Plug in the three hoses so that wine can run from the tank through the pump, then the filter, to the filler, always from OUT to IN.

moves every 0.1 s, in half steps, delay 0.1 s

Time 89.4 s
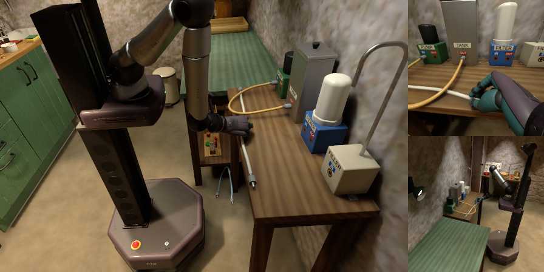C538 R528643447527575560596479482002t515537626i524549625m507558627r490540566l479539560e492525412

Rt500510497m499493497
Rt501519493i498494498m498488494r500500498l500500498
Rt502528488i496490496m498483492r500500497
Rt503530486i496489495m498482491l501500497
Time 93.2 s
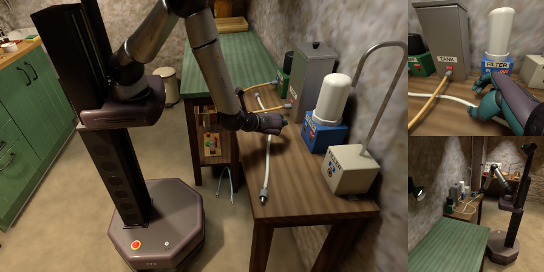C538 R553631439522575563597480490036t514521624i524571625m506571625r490541565l479539559e487517416

R491456623500484500500
R492472631500482500500
R494484633500484500500
R495496635500484500500
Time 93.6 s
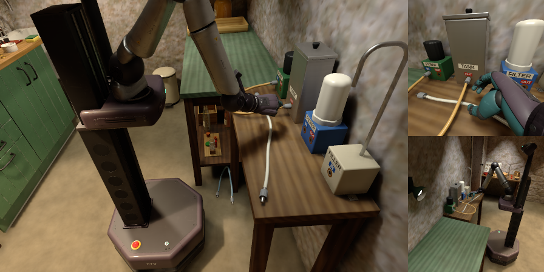C538 R552625459516575564598480499034t515523625i524571625m506571625r490541565l479539559e486512425

R495506633500484500500
R497516626500484500500
R499522616500486500500
R500526600500488500500
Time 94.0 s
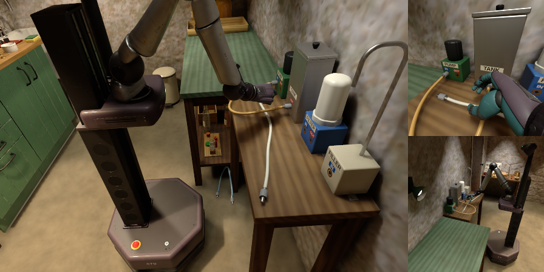C538 R552627479510575565598480507034t515523625i524571625m506571625r490541565l479539559e490514432

R500526587
R499522569500494500500
R500518555
R500512535
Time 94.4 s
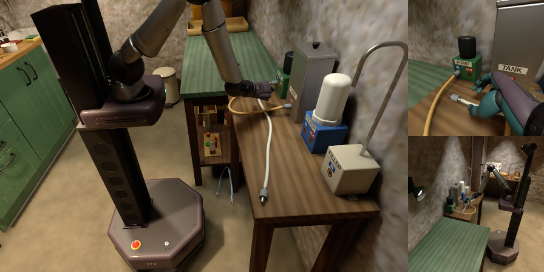C538 R552631492508575565597481511034t515523625i524571625m506571625r490541565l479539559e495517438

R498506520
hold
hold
hold
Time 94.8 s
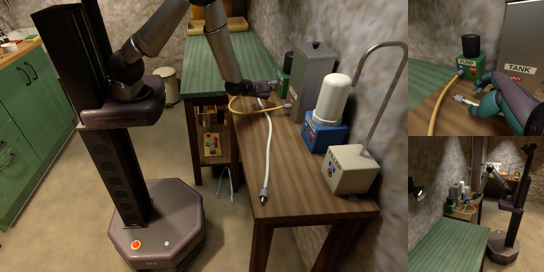C538 R552632494507575565597481511034t515523625i524571625m506571625r490541565l479539559e496518439

hold
hold
hold
R499498496
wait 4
R501506518500502500500
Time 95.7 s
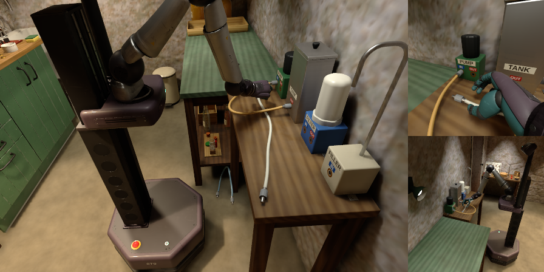C538 R552632494507575565597481511034t515523625i524571625m506571625r490541565l479539559e496518439

R504512542500506500500
R506522564500508500500
R509530573500510498500
R508540565e531540565
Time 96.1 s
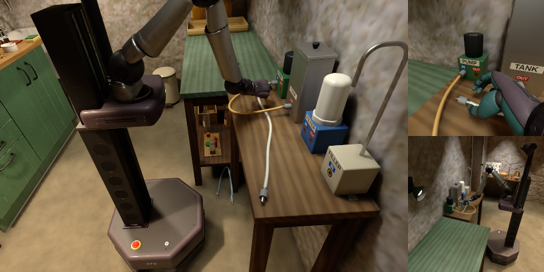C538 R553635502510575565598481508034t515523625i524571625m506571625r490541565l479539559e498521445

R505546550
R502542531
R499536516500502500500
R499522506
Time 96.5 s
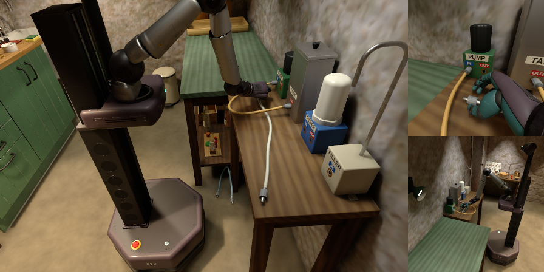C538 R554642509511575565598480506034t515523625i524571625m506571625r490541565l479539559e503527452

hold
hold
hold
R498502498t499505500i500495500m500495500
Rt499505500
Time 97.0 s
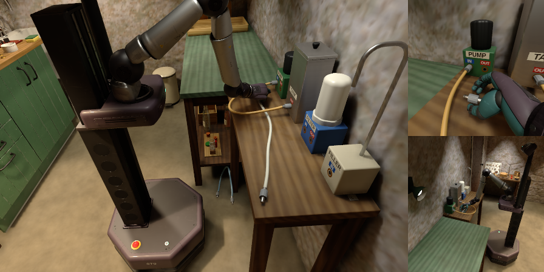C538 R555643509512575565598480505033t516523625i524571625m506571625r490541565l479539559e503528453

Rt499505500i500495500m500495500
Rt499505500i500495500m500495500
Rt499505500i500495500m500495500
Rt499505500i500495500m500495500
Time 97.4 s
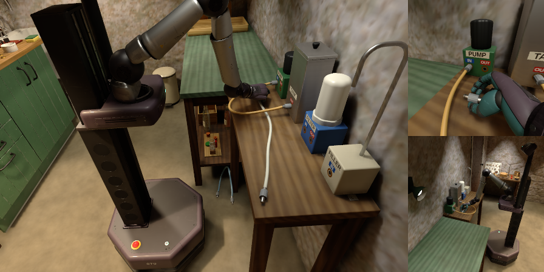C538 R554643509511575565598480506020t516529625i524564625m506565625r490541565l479539559e503528453

Rt499500500i500495500m500500499
R498500500t499506498i499498499m500497499
Rt500516495i499494498m500493497r500500498l500500498
Rt501525491i498490496m499488496r500500497
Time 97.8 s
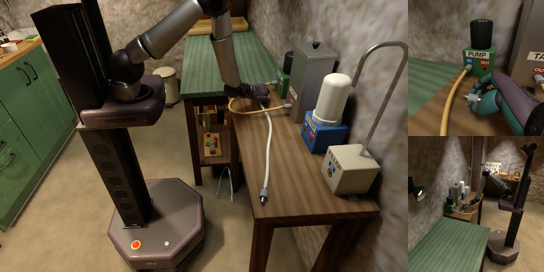C538 R555643509512575565598480505017t516530625i524562626m506563625r490541565l479539559e504529453

R499498496t502526490i498488495m499488494l501500497
R501492486t501517494i498491497m499491496r500500497
R503486474r500500497l501501498
R506472469500506500500l501501498
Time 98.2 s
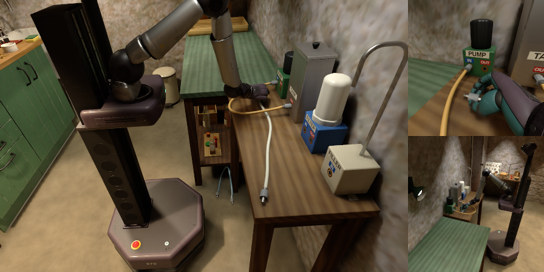C538 R555643508512575565598480505015t516532624i523562625m506563625r490541562l479539556e503528452

R509464473500512502500r500500497l500500498
R511464484502526502500t500517494l500500498
R509470494501536504500
R506478501501544506500r500501498l500501498
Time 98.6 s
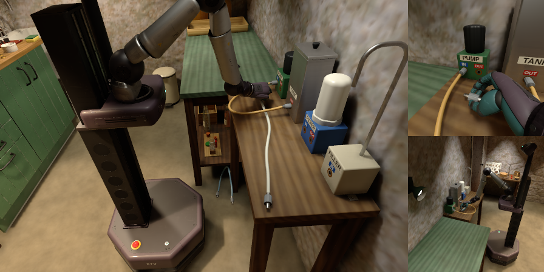C538 R557638504516575564598481497015t516532624i523562625m506563625r490540559l479540554e500523453

R503482505501548506500
R503486507501548506500t501519493i499490497m500490496l500501498
R503488507501550506500t502522492i499489496m500489495r500501499
R503488507501550504500t502524491i499488496m500488495l500501499
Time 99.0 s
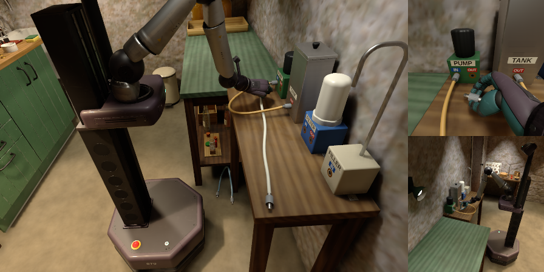C538 R558636505529575559595485472015t516532624i523562625m506563625r490541557l478541551e496519463

R502490509501550504500r499501499
R504492509503550505500r499501499
R504494511503550505500t503524491m499487494
R504496511503550505500
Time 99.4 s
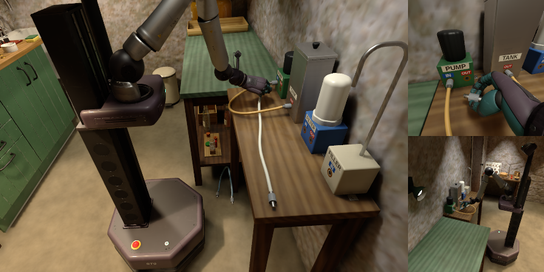C538 R560634506542575550584488448015t515532624i524561625m507563626r490543556l478542551e491518474

R504496511503550505500
R506498511503550505500
R506498509505550505500
R507500507505550505500
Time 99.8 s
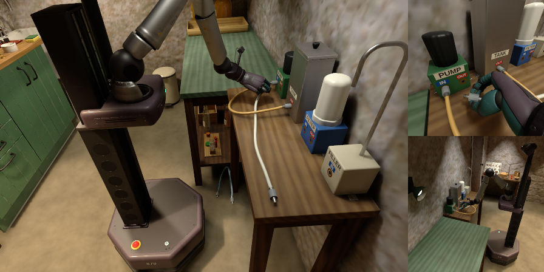C538 R561634508552576539568491427015t514532624i524560625m506564626r490543556l478542551e488519483

R509500508505550505500t505517494i498493497m500489495
R509500506505550505500t505517495i498494498
R509500506506550503500t506519493i498492497m499488494
R509502504506550503500t505522492i498490497m499487494
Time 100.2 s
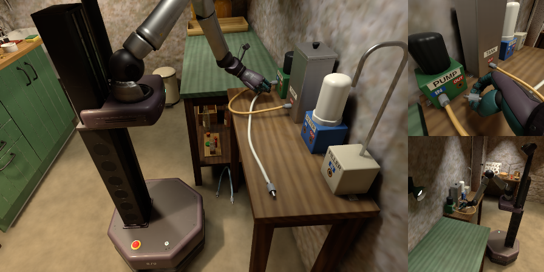C538 R563634509560576526546495411015t515532624i524561625m507564626r490543556l478542551e489523487

R511500504506550503500t506524491i498489496m499486493
R513502505506550503500
R513500505506548503500m499485493
R516502503504542503500e517540517
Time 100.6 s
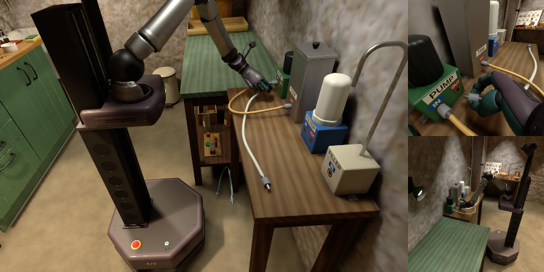C538 R566635509564576512520498402015t515532624i524561625m507564626r490543556l478542551e492528489

R516502501504532503500
R512500500502520500500
hold
hold
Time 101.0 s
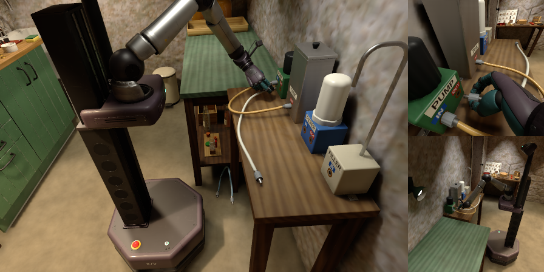C538 R568635509564577502504500400015t515532624i524561625m507564626r490543556l478542551e493533491

hold
hold
R509494504501516506500t507524491
R517492505500530510500
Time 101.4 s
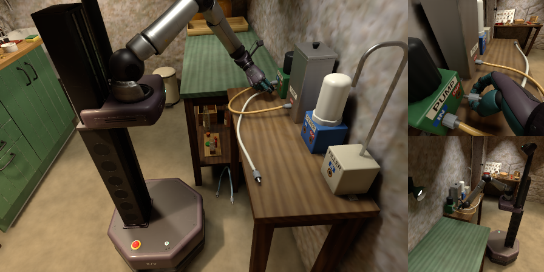C538 R569635509564577501502500400015t515532624i524561625m507564626r490543556l478542551e494533491

R523494506500530510500
R520496502
R516496499
R514496499
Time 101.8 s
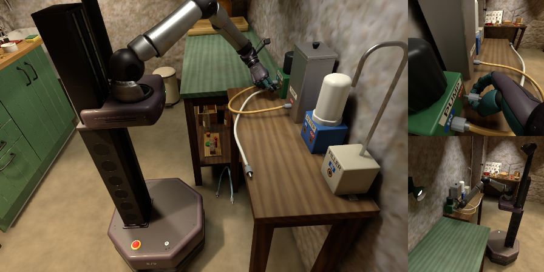C538 R572635510560580493489499401015t515532624i524561625m507564626r490543556l478542551e496539492

hold
R506498499
Rt508524491
hold
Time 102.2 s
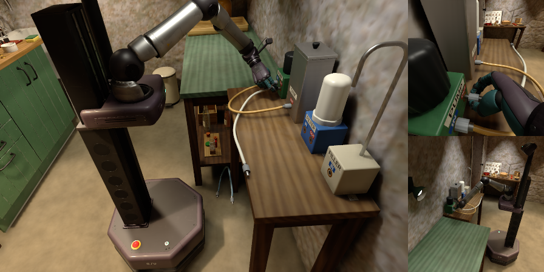C538 R574635510560580493489499401015t515532624i524561625m507564626r490543556l478542551e497540492

hold
R507498497t509534484i497484494m498480489
R513496498t509537481i497482493m498478488
R519496497500504500500t509538480i497481492m498477487
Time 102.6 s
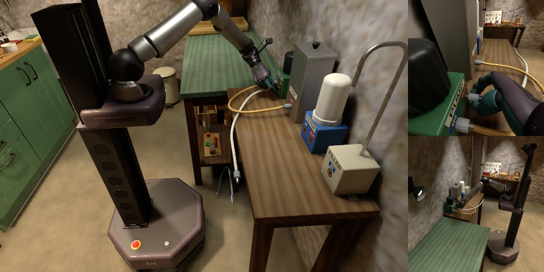C538 R574634510560580493489499401014t516533624i524561625m507564625r490543556l478542551e497540492

R521498496
Rt509537481
R513498496500502498500i496481492m497476487
hold
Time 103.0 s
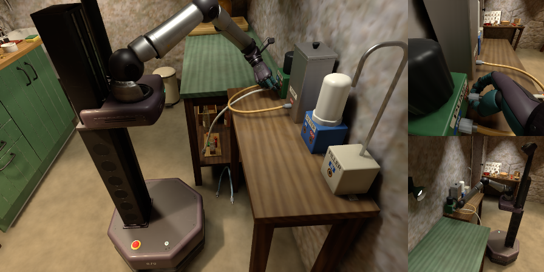C538 R575634510559580492488499401014t515534624i525560625m507564625r490543556l478542551e498542492

R511498496
hold
R509498496t511537480
hold
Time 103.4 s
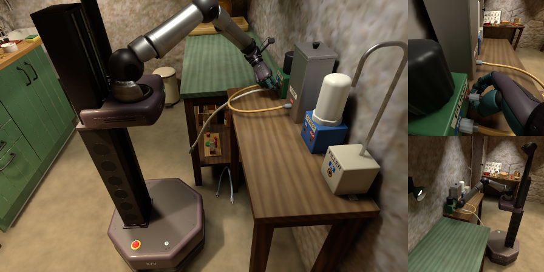C538 R576634510560580492487499401013t515534624i524560625m505564625r490543556l478542551e498542492

hold
hold
hold
hold
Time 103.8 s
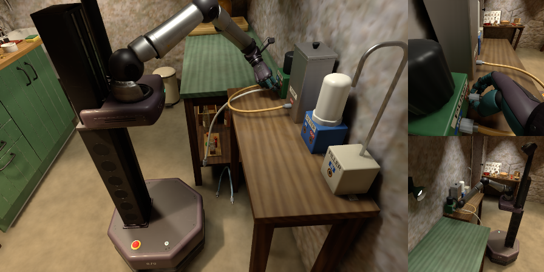C538 R576634510560580492487499401013t515534623i524560625m505564625r490543556l478542551e498542492

hold
hold
Rt512537481i496480492
hold
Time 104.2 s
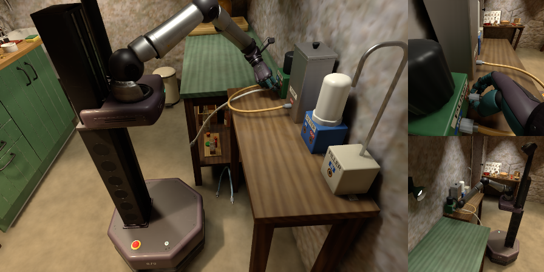C538 R576634510560580492487499401013t515534623i524560625m505564625r490543556l478542551e498542492

hold
hold
hold
hold
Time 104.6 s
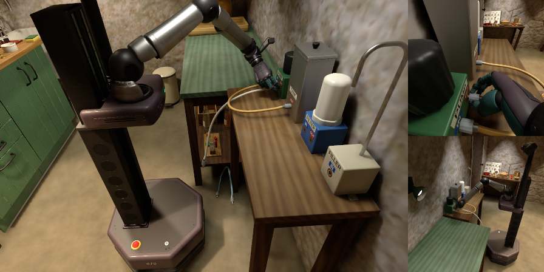C538 R576634510560580492487499401013t515534624i525560625m505564625r490543556l478542551e498542492

hold
hold
hold
hold
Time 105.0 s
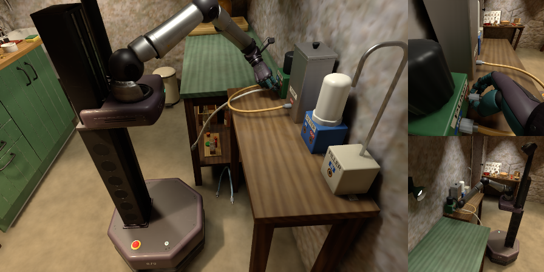C538 R576634510560580492487499401013t515534624i525560625m505564625r490543556l478542551e498542492

hold
hold
hold
hold
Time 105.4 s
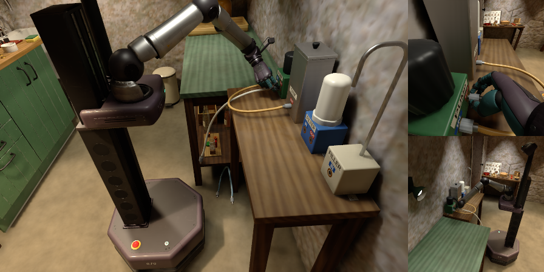C538 R576634510560580492487499401013t515534624i525560625m505564625r490543556l478542551e498542492

hold
Rt513537481i495480491
hold
hold
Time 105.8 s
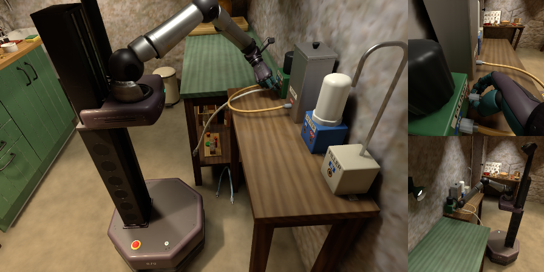C538 R576634510560580492488499401014t515533624i520561625m505563625r490543556l478542551e498542492

hold
Ri501480492
hold
hold
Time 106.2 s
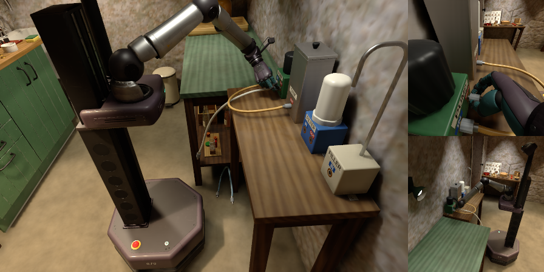C538 R576634510560580492488499401013t516533624i524560625m505563625r490543556l478542551e498542492

Ri496480491
hold
hold
hold
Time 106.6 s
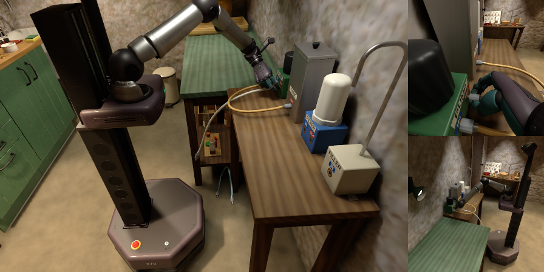C538 R576634510560580492488499401014t515533624i522560625m505563625r490543556l478542551e498542492

hold
hold
R505498497t510529487i498485494m500482490
R500498498t504510497i500495498m500493497
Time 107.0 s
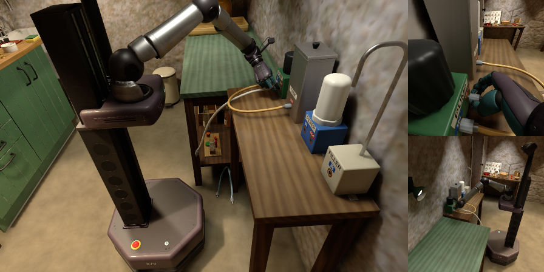C538 R576634510560580492488499401014t515533624i522561625m504563625r490543556l478542551e498542492

Rt500499500i500501500m500501500
R498500498500500498500t501497500i500503500m501503500
R492502497501490496500t501495500i499505500m500504500
R485504493501480494500t501494500i500506500m501505499r500500503l500498504
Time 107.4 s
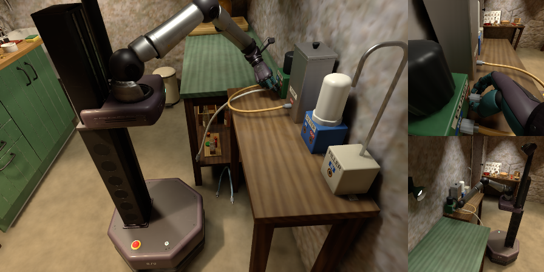C538 R576634510561579493488499401021t515530624i522564625m504567626r490543556l478542551e498541492

R479506490501472494500i501505500r500499504l500499503
R480506488501470492500i502502500m502500500r500498507l501498506
R483506491501476494500t499500500r500499504l500500503
Rr500501503l500500503
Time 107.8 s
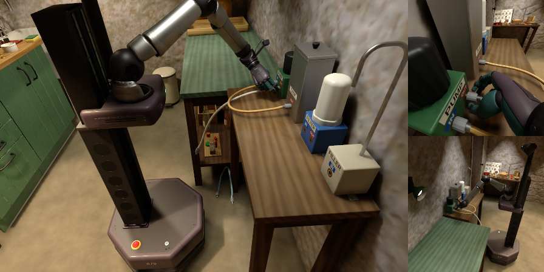C538 R574635509564577502503500400028t515525624i524568625m506569625r490541562l478540556e495535490

Rm500499500r500500502l500500502
Rr500500502
hold
Rr500500501l501500501
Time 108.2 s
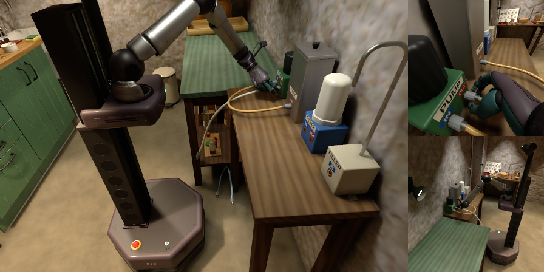C538 R573636509564577504506500400027t515526624i524568625m506568625r490541564l478540558e495534490

Rr500499501
hold
Rr500499501l500499501
hold
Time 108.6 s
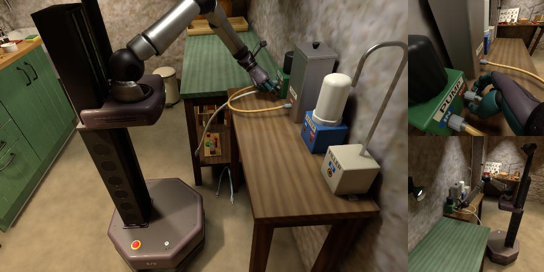C538 R573636509564577504506500400027t515526624i524568625m506568625r490540565l479540559e495534490

hold
hold
Rl501500500
hold
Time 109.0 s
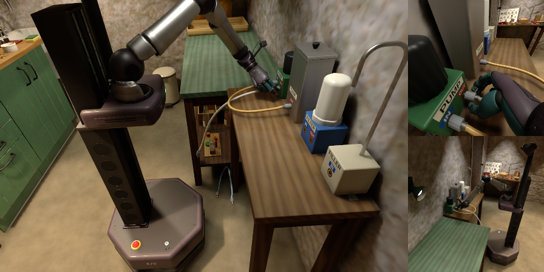C538 R573636509564577504506500400027t515526624i524568625m506568625r490540566l478539560e495534490

hold
hold
hold
hold
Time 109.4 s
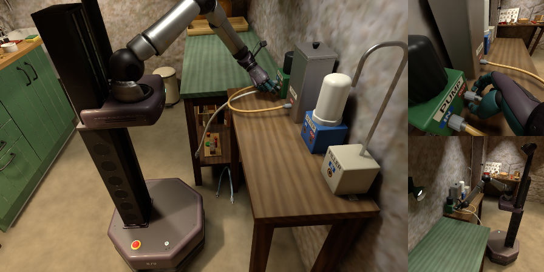C538 R573636509564577504506500400027t515526624i524568625m506568625r490540566l479539560e495534490

Rt500503500i500496500m500495500
hold
Rt500503501m500495500
Rt500503501i500496501m500495500
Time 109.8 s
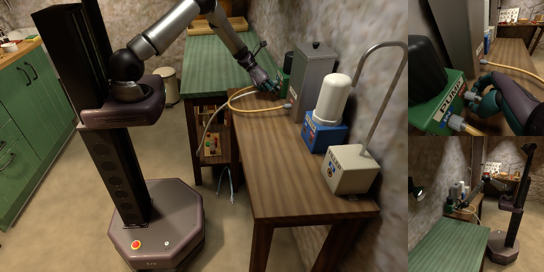C538 R573636509564577504506500400021t515528624i524565625m506563625r490540566l479539560e495534490

Rt500503500i500496500m500495500
Rt500505500i500501500m500495500
Rt501506499i499496499m500498499
Rt503524491i498487496m499490495r500500498l500500498
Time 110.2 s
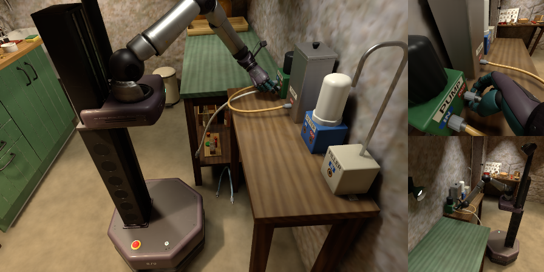C538 R573636509564577504506500400017t515530625i524564626m506560626r490540566l479539560e495534490

Rt504535484i497480493m499484491r500500497
Rt504533485l501500497
R502496498500502500500t504534483i496478491r500500497l501501497
R506496501500506500500t504538480i495476490m500486493r500500497
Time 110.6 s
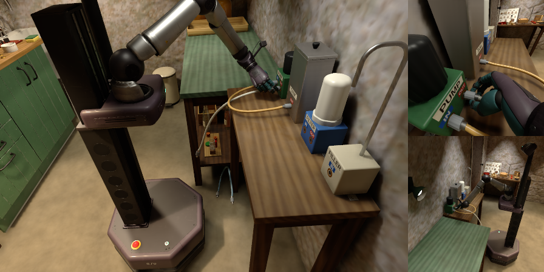C538 R573636509564577504506500400011t515534624i525563626m505556623r490540563l479539557e495535490

R511496504500512500500t505541477i495473489m500484492l500500498
R515496505500516500500t506544474m499481489r500500497l500500498
R519496506500518502500l500500498
R523496506500518502500t508542475i499471488m503483490r500501497l500501498
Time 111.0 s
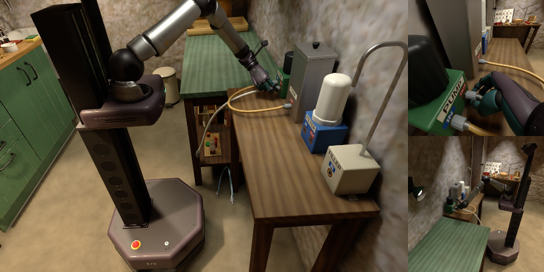C538 R573636510563577499498500400009t514536623i521565626m504555623r490540559l479540554e496538491

R529496506500516500500
R532494504500514500500r500501498l500501498
R534494504500514498500
R533494506502516498500
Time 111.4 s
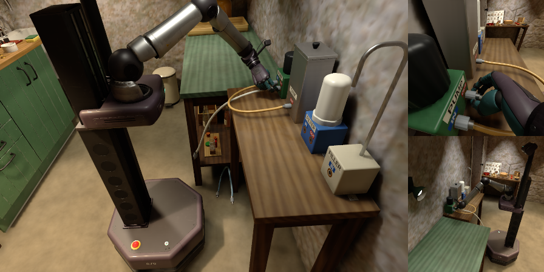C538 R575636511562578493489499401008t513537623i523565626m504554622r490541557l478541552e498543493

R527492509500518498500i496470488m500483491r500501499l500501499
R524492511500520498500
R524490511500518498500
Rm500479489r499502499
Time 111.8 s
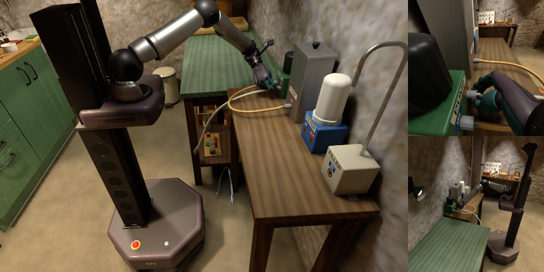C538 R575637511560579486478499402007t513540622i524567627m505558624r490542556l478542551e499548494

R524490504
hold
hold
hold
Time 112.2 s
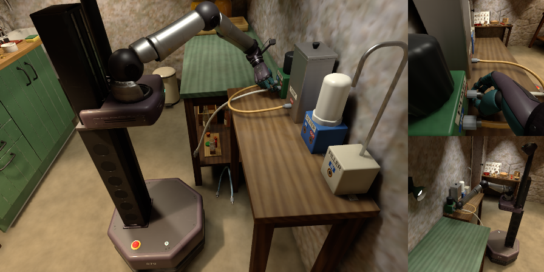C538 R576636511559579484475499403007t511541621i523567627m503558625r489543556l478542551e499550495

hold
hold
hold
hold
